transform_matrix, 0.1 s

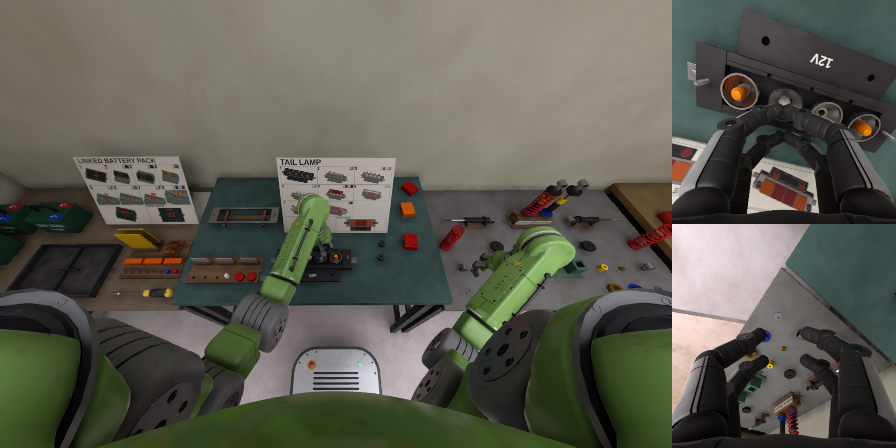R 355 -475 126, 11 -11 -99, 78 63 2, 37, tips 18 -27 147, 18 27 147, -18 27 147, -18 -27 147. L 483 60 53, -1 -1 -100, -27 96 0, 0, tips 18 5 146, 18 -8 146, -18 -6 146, -18 6 146. Base. Head 0 57. Camera 101 -2 818, 55 0 -84, 0 -100 0
right matrix: -0.619 0.777 0.110 0.355 0.770 0.629 -0.111 -0.475 -0.156 0.016 -0.988 0.126; gripper: 0.037; thumb: 0.018 -0.027 0.147; index: 0.018 0.027 0.147; middle: -0.018 0.027 0.147; ring: -0.018 -0.027 0.147
left matrix: -0.962 -0.273 -0.009 0.483 -0.273 0.962 -0.005 0.060 0.010 -0.003 -1.000 0.053; gripper: 0.000; thumb: 0.018 0.005 0.146; index: 0.018 -0.008 0.146; middle: -0.018 -0.006 0.146; ring: -0.018 0.006 0.146
base: 0.000 0.000 0.000
head: -0.001 0.993

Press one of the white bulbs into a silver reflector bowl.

right matrix: -0.619 0.777 0.110 0.356 0.770 0.629 -0.112 -0.475 -0.156 0.015 -0.988 0.126; index: 0.018 0.026 0.147
left matrix: -0.941 -0.340 -0.006 0.477 -0.340 0.941 0.004 0.077 0.004 0.006 -1.000 0.068; gripper: 0.015; thumb: 0.018 0.018 0.147; index: 0.018 -0.018 0.147; middle: -0.018 -0.018 0.146; ring: -0.018 0.018 0.146
head: 0.000 0.991
